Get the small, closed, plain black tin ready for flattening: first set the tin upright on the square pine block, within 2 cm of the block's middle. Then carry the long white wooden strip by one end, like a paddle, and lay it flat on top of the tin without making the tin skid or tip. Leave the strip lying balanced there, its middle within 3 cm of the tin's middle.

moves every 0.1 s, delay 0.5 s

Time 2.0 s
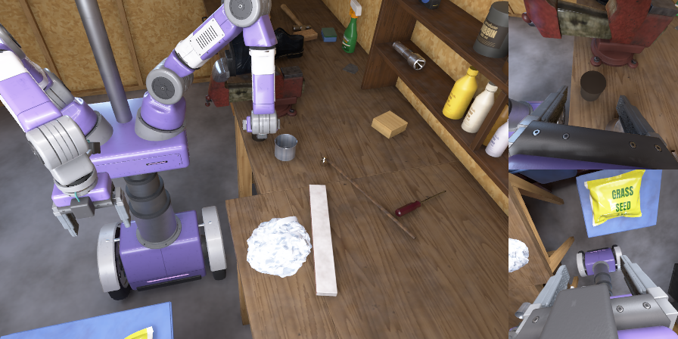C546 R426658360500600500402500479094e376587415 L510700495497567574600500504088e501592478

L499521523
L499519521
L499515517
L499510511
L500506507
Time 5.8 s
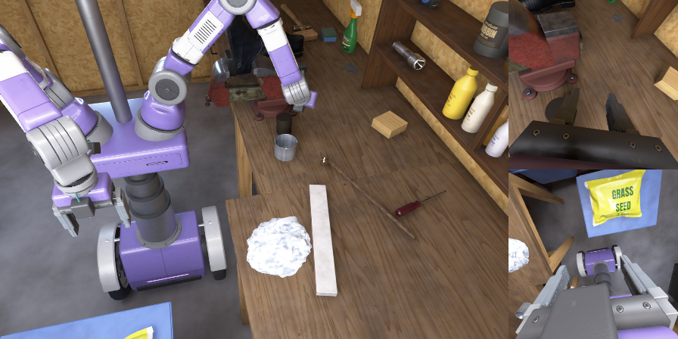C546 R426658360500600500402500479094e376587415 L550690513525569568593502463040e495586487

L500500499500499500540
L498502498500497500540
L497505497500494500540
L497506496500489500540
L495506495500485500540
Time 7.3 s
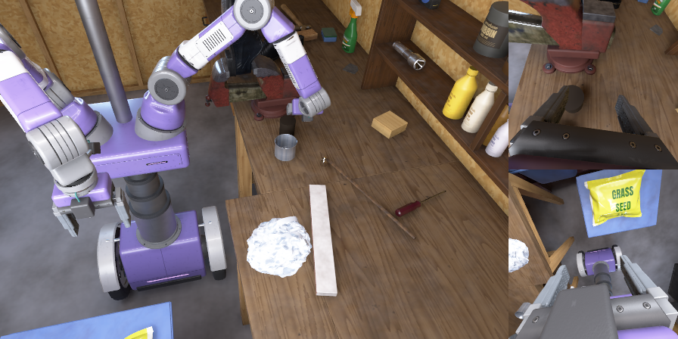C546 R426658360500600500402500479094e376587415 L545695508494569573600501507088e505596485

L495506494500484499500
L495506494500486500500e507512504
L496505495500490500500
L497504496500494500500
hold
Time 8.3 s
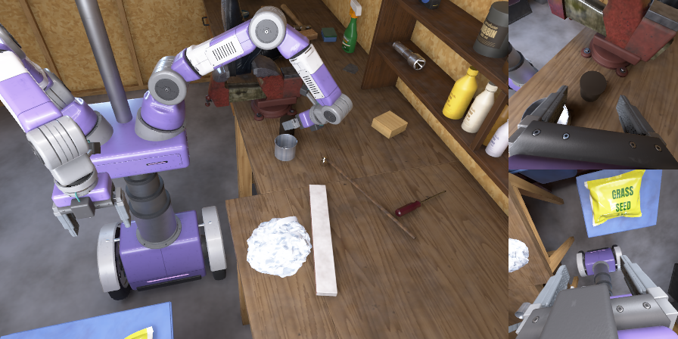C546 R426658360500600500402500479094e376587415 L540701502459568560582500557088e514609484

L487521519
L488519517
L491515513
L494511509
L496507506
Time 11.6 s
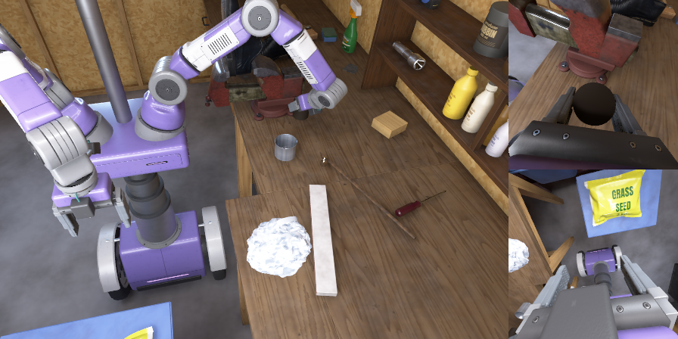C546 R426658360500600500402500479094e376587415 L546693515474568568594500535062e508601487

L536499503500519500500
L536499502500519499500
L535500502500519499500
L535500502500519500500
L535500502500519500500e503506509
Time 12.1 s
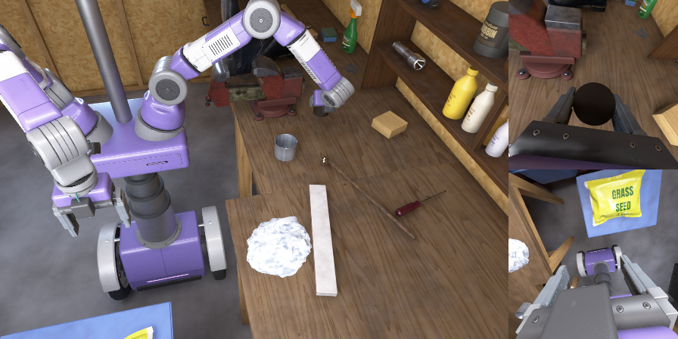C546 R426658360500600500402500479094e376587415 L565691517500568573600500500062e510603487

L536499501499519499500
L536499501499519499500
L535499500500519500500
L534500500500519500500
L535500501500519499500
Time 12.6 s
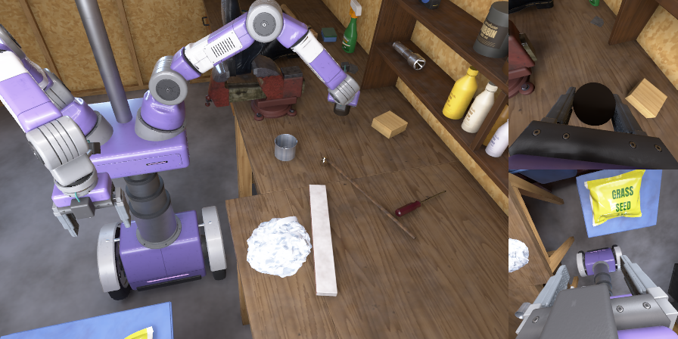C546 R426658360500600500402500479094e376587415 L585691518526568569593501464062e512605488

L535500501500519499500
L535501500499519500500
L535503499499518500500
L538507500500517499500
L539512500500514499500
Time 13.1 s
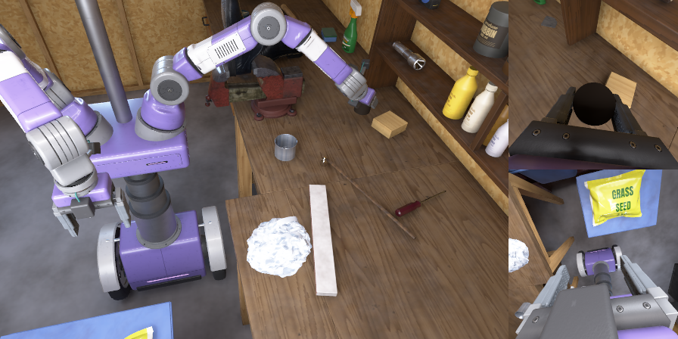C546 R426658360500600500402500479094e376587415 L605691519548568555575501434062e514610492

L528517502499508499500
L515518502
L506511501
L502503500
hold
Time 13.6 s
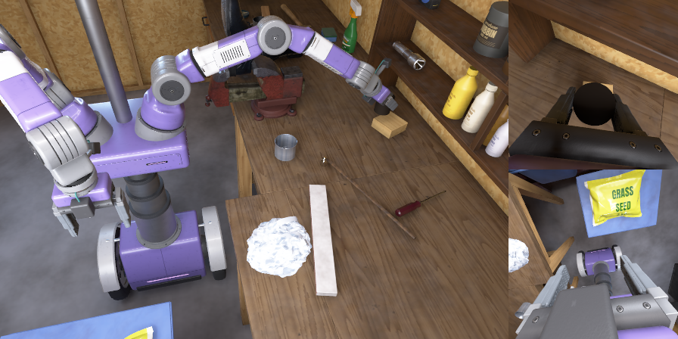C546 R426658360500600500402500479094e376587415 L625693519564569535548501412062e518623499

L500499500500500500500
L499500500
L499503500
L500507500
L500509499
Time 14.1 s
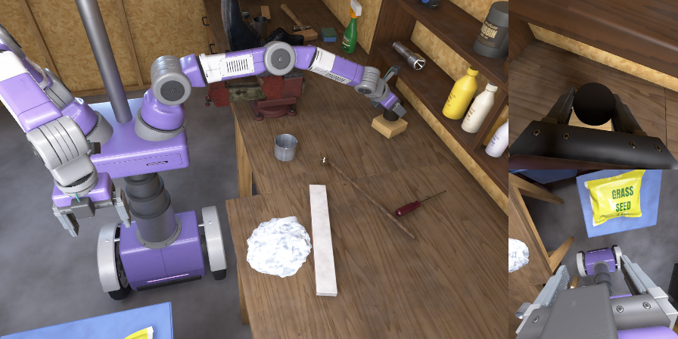C546 R426658360500600500402500479094e376587415 L633700519567568530541500409062e522639500

L500508499
L500506500
L500503500
L500501500
hold
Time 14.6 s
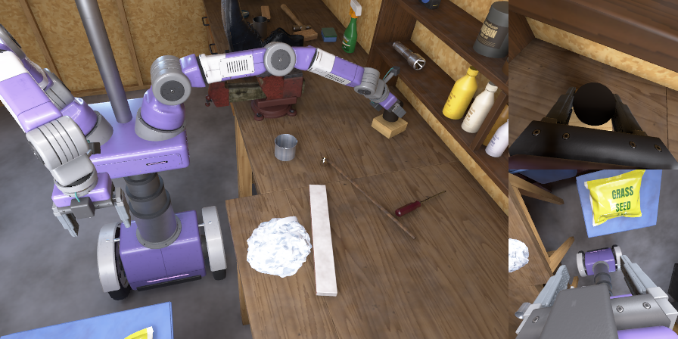C546 R426658360500600500402500479094e376587415 L633702519567568530541500409062e522640500

hold
L500500500500500500524
hold
hold
hold
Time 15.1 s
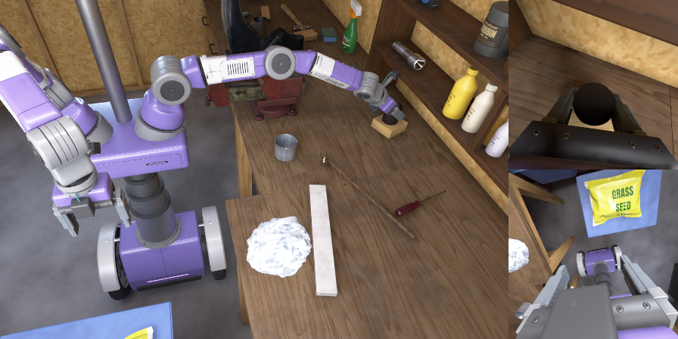C546 R426658360500600500402500479094e376587415 L633705519567568530541500409062e522643499

hold
hold
hold
hold
L495493498
L488484494
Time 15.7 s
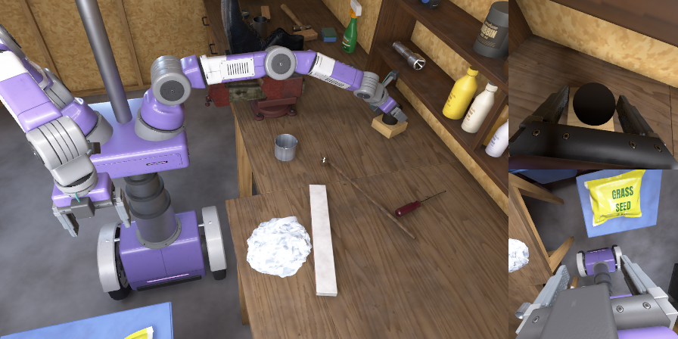C546 R426658360500600500402500479094e376587415 L633705519567568530541500409086e522643499

L479475487e491449501
L471474479499499501500
L467479475494495504500
L467488473490492507500
L470495473489490509500
L473499473488489509500
L474502472487489509500
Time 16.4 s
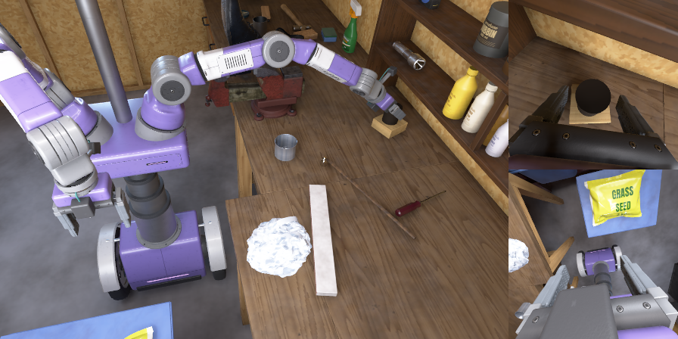C546 R426658360500600500402500479094e376587415 L628698516567568530541500409086e520629500

L474504472487490510500
L474504472487490509500
L474505471488489509500
L475504471488489509500
L475504471487490509500
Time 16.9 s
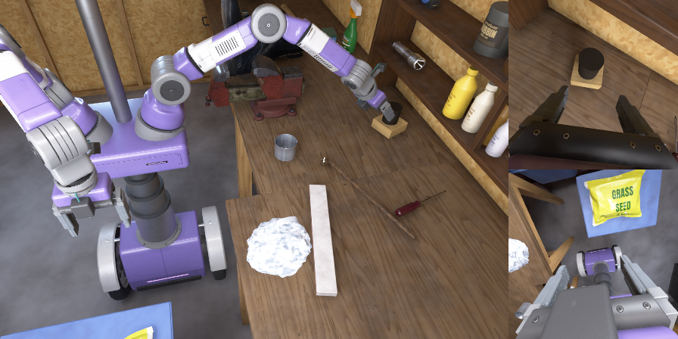C546 R426658360500600500402500479094e376587415 L611692502554579527555491417086e513611497

L475504473488490509500e497497504
L475504472488490509500
L475503472488490509500
L475503471488489509500
L475503471488489508500
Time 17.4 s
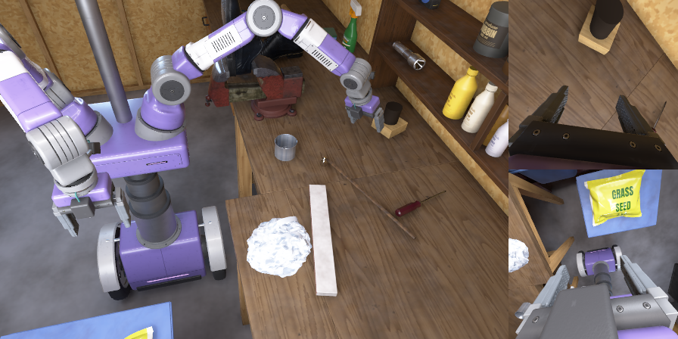C546 R426658360500600500402500479094e376587415 L597694486536592516573483433086e511606496

L475503471487490508500
L475502471487490509500
L476502472488490509500
L476503471488490508500
L476503471488490508500
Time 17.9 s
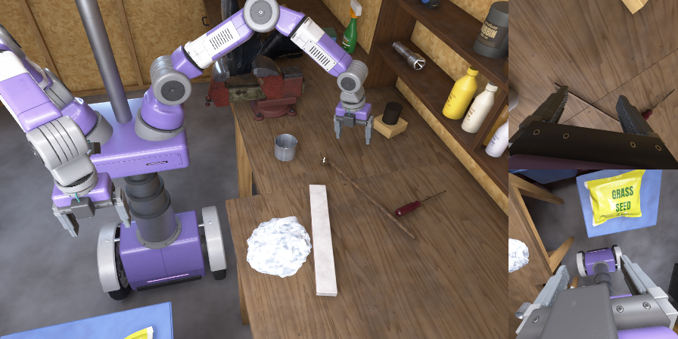C546 R426658360500600500402500479094e376587415 L583696471519598499587483454086e510604496

L476503472488490509500
L477505471488490509500
L477510468489491507500
L477515467492493505500
L483517474496496503500
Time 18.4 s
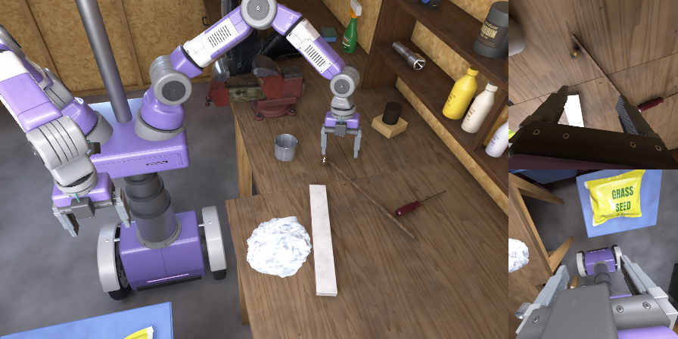C546 R426658360500600500402500479094e376587415 L570697455506597478596489476086e508603498

L491516483
L497509492499500500500
L499503499
L500500501
hold
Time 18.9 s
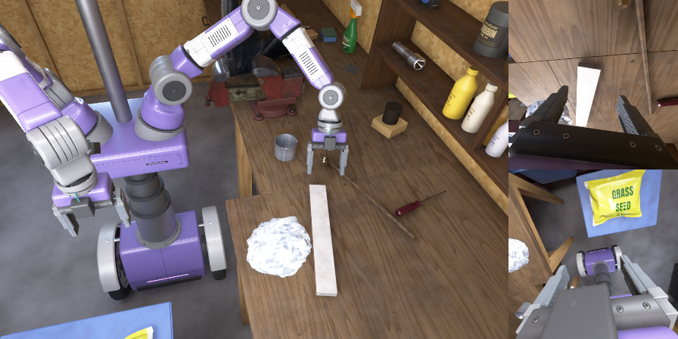C546 R426658360500600500402500479094e376587415 L557702438499591459600499494086e509604498

L500501499500500500486
L500507497
L500514495
L499520491
L499522489
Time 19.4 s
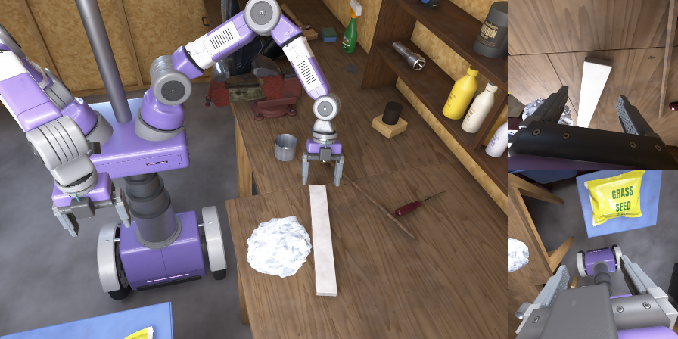C546 R426658360500600500402500479094e376587415 L554706433498591458600500495086e511606496

L500520491
L500516493
L499511495
L500507497
hold
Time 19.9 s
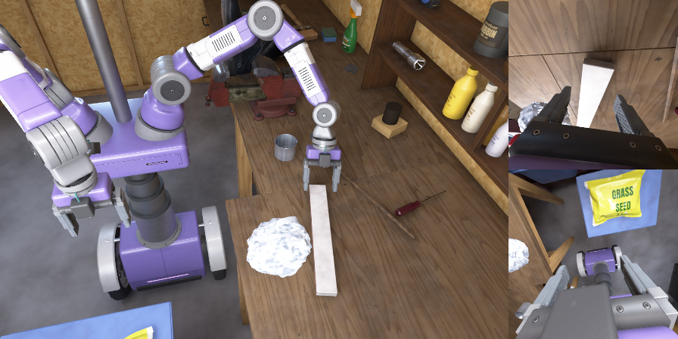C546 R426658360500600500402500479094e376587415 L554712431498591458600500495071e514610495

hold
L500499500500500500460
L500500499500500500460
L500500499500500500460
hold
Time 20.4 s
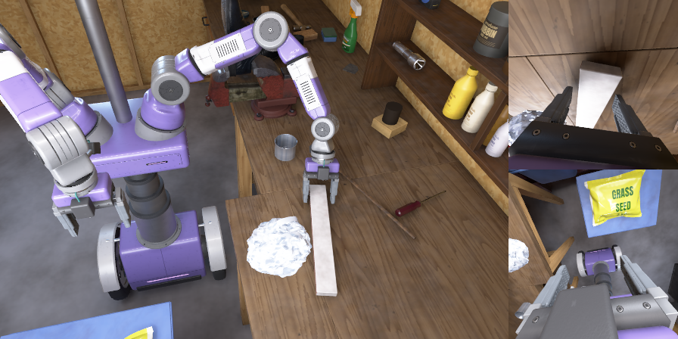C546 R426658360500600500402500479094e376587415 L554720427498591458600500495072e517616492

L500500501500500500460
L500500500500500500490
L500500500500500500490
L500500500500500500490
hold
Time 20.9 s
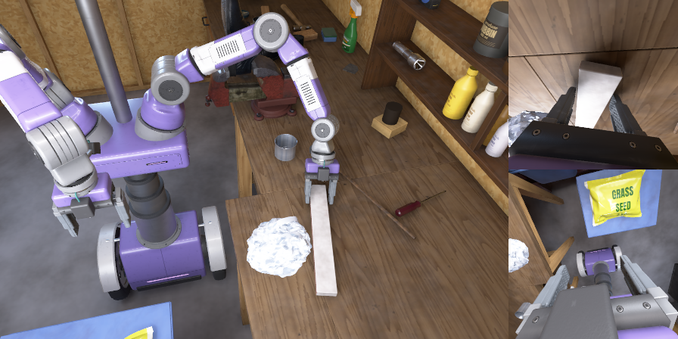C546 R426658360500600500402500479094e376587415 L554720427498591458600500495054e517616491

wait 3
L500490500
L500479501
L501465502e489480508
L503456507500498500500
L508454516499493500500
L512459524499489501500
L517469534499486501500
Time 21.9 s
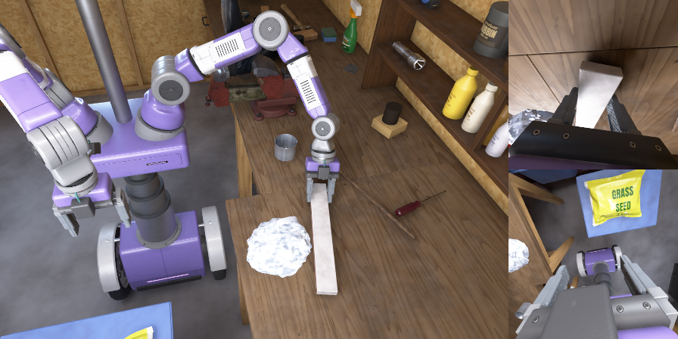C546 R426658360500600500402500479094e376587415 L554717427498591458600500495052e516615492

L521478540499485500500
L523488545500485500500
L524493546500485500500
L523495547499485500500
L523495548499485500500
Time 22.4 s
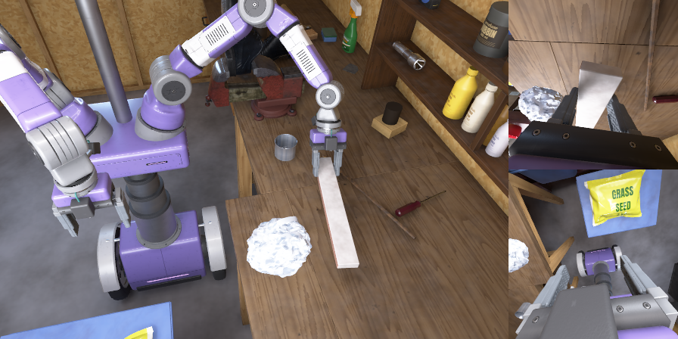C546 R426658360500600500402500479094e376587415 L558695436503591458600500508052e507601496

L523496548500485500500
L524496548500485499500
L524496547500485499500
L523496548500484500500
L523495548499485500500
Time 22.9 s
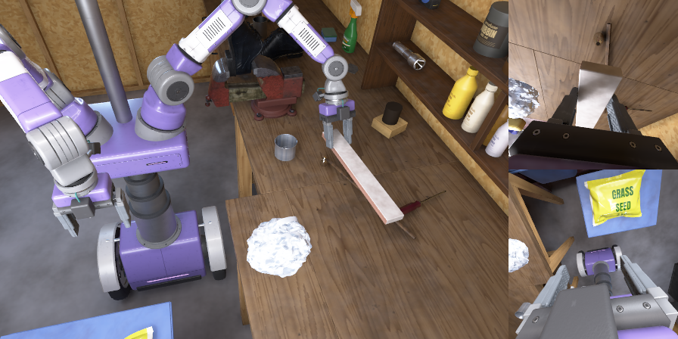C546 R426658360500600500402500479094e376587415 L571689461515591461593500536052e502596504

L523495548499485499500
L523496548500485499500
L523496547500485499500e506517513
L523496547500485499500
L523497549500485499500
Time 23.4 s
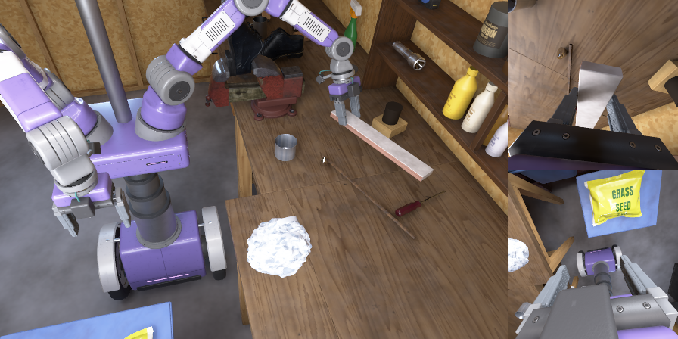C546 R426658360500600500402500479094e376587415 L583687488526591468578500562052e502599510

L522499547499489499500
L521503543499493499500
L515508532
L509511518
L505507508
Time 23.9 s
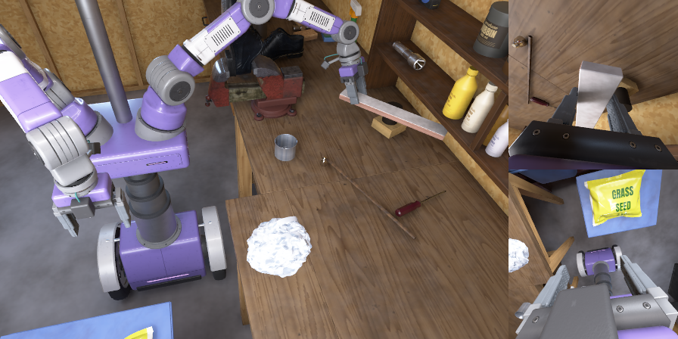C546 R426658360500600500402500479094e376587415 L596685515534591476557500582052e505607516

hold
hold
L500498500
hold
L500500500
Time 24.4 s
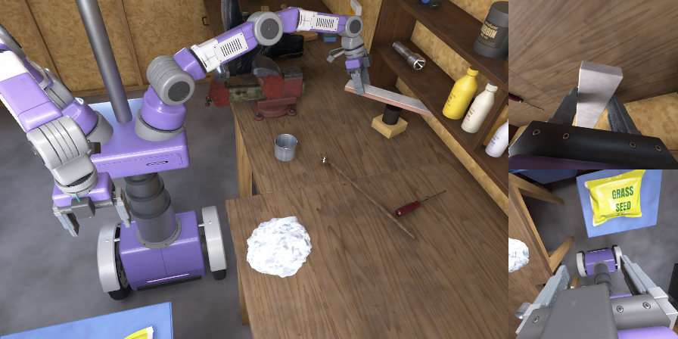C546 R426658360500600500402500479094e376587415 L603689532536591479550501587052e512626520

L500504500
L501508500
L501510500
L501509500
L500507500
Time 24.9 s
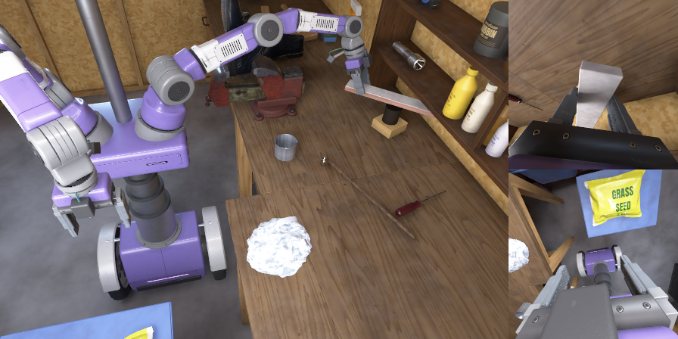C546 R426658360500600500402500479094e376587415 L604689532536591479550500587052e512627520

L500504500
L500502500
hold
hold
hold
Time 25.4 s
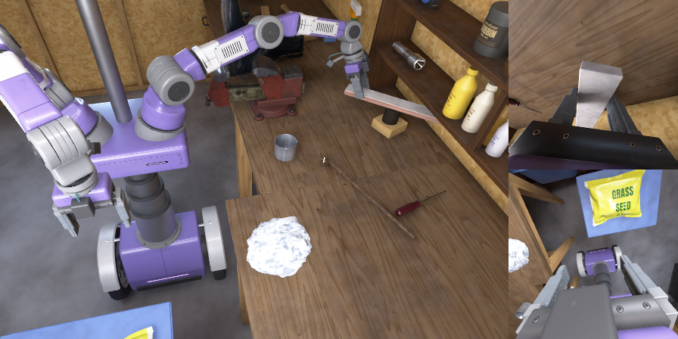C546 R426658360500600500402500479094e376587415 L604694532536591479550500587052e512629520

hold
L500501500500500501526
hold
hold
hold
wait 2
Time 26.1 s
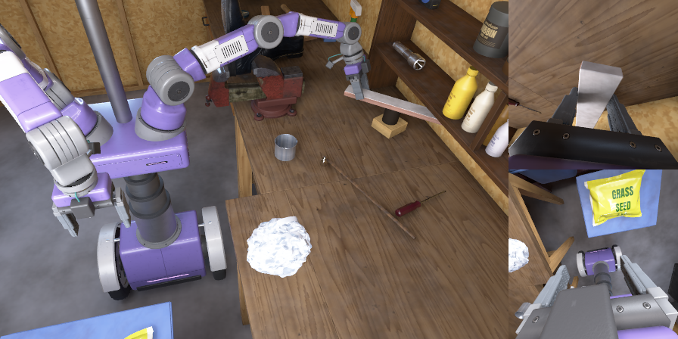C546 R426658360500600500402500479094e376587415 L604694532537590479550500587052e512629521

L498497501
L496491502
L494481504
L491470505
L491462505
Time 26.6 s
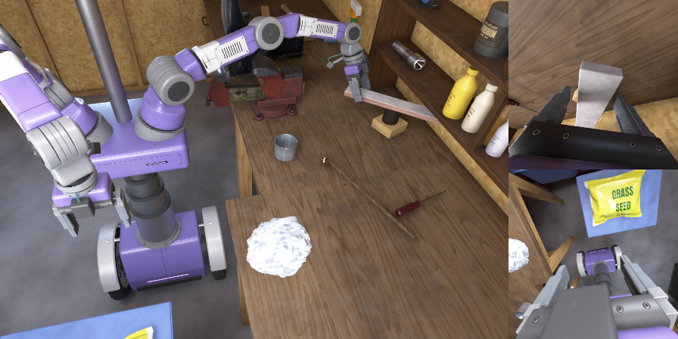C546 R426658360500600500402500479094e376587415 L604695532536591479550500587078e513630520

L493460503500500500500
L496466502
L499476501
L500487500
hold
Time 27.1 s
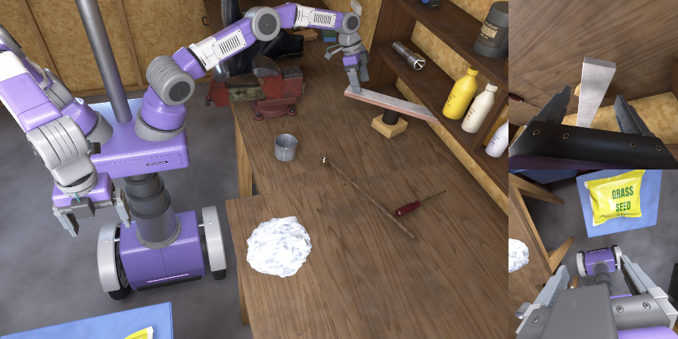C546 R426658360500600500402500479094e376587415 L601685534536591479550500587078e510623521

hold
hold
hold
hold
hold
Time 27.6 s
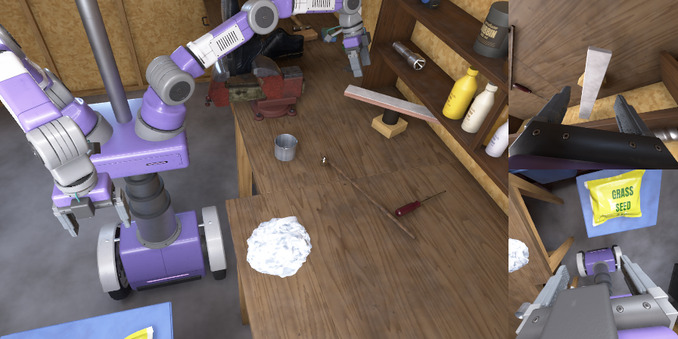C546 R426658360500600500402500479094e376587415 L599671535536591479549500587078e508617520

hold
hold
hold
hold
hold
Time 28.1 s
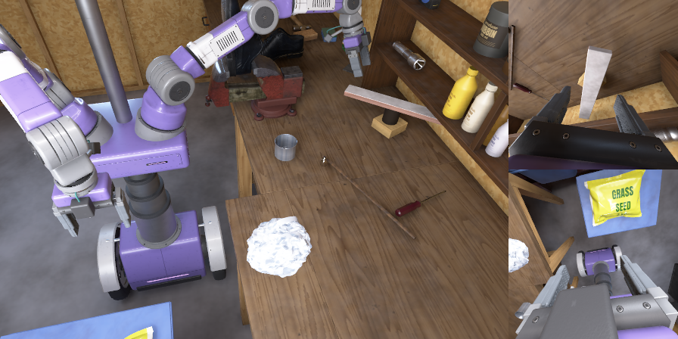C546 R426658360500600500402500479094e376587415 L599671535536591479550500587078e508617520

hold
hold
hold
hold
hold
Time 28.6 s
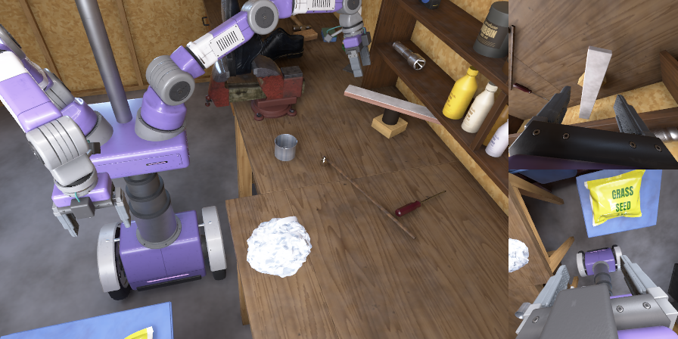C546 R426658360500600500402500479094e376587415 L599671535536591479550500587078e508617520

done
